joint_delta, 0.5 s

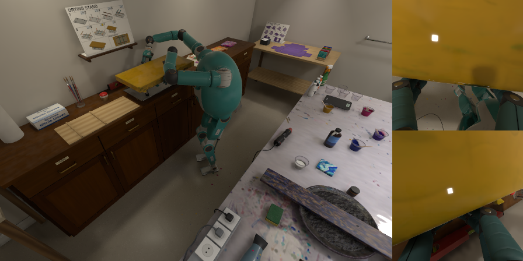R joints 79 97 -71 90 126 -63 -25, 497 -412 286, 32 42 -85, 78 39 48, 0, tips 0 -5 144, 12 4 147, -12 4 146. L joints 103 19 -62 103 -92 92 -34, 320 -134 289, 12 -16 -98, -77 -64 2, 112, tips 0 63 147, 12 -65 147, -12 -67 147. Torso joints 480. Base. Camera 500 1283 1007, -20 -71 -67, -96 27 0

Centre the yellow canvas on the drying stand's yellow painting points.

R499496502504504497492501t500500500i500497499m500499500 L504490500473494493485505t500504499i500498499m500500500
